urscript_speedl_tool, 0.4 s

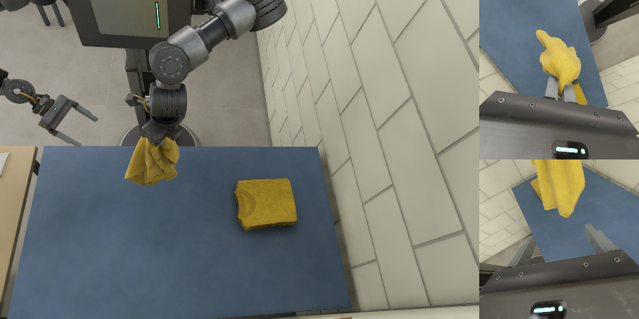R -363 965 561, 80 54 -26, -31 0 -95, 95. L -96 781 448, -14 99 10, 56 0 83, 6. Base. Camera 2075, 13 88 45, 99 -15 0

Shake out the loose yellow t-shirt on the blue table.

speedl(in_tool([0.022, 0.002, 0.005, 0.00, 0.10, 0.01]), a=5) # right
rq_move(51) # right
speedl(in_tool([-0.007, 0.002, 0.000, -0.12, 0.00, 0.71]), a=5) # left
rq_move(239) # left
set_base([0.000, 0.000, 0.000])
